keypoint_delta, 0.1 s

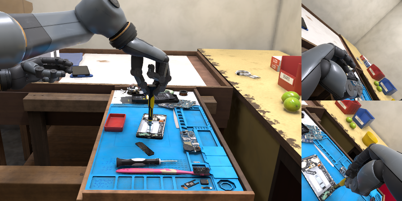R 7 219 654, 8 100 0, 96 -8 28, 4, tips 17 35 122, 24 55 124, 6 56 124, -14 43 56. L -231 203 741, 100 6 -5, -6 5 -100, 42, tips 17 -17 124, 26 -76 124, 6 -75 124, -13 -41 66. Camera 353, 1 36 93, 100 -3 0

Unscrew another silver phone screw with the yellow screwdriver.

R504499506503500501495500480t501510497i500495498m500495497r500500500 L500500500t500500500i500500500m500500500r500500500
